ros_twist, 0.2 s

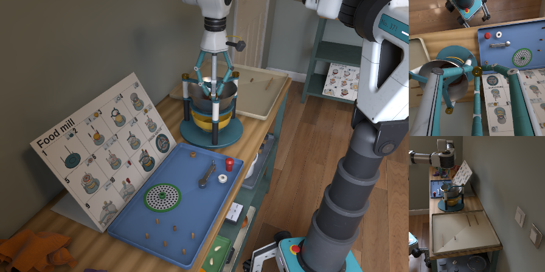R 437 -204 241, 0 0 -100, 93 36 0, 22, tips 0 -17 199, 16 9 200, -14 9 199. Base. Camera 574 624 717, -11 -79 -61, -99 13 1

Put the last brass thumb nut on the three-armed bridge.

twist: {linear: {x: -0.017, y: -0.071, z: 0.021}, angular: {x: -0.03, y: -0.02, z: 0.58}}
gripper: {position: 0.007}
thumb: {thumb_x: 0.000, thumb_y: 0.000, thumb_z: 0.000}
index: {index_x: 0.000, index_y: 0.000, index_z: 0.000}
middle: {middle_x: 0.000, middle_y: 0.000, middle_z: 0.000}
cmd_vel: {linear: {x: 0.000, y: 0.000}, angular: {z: 0.00}}
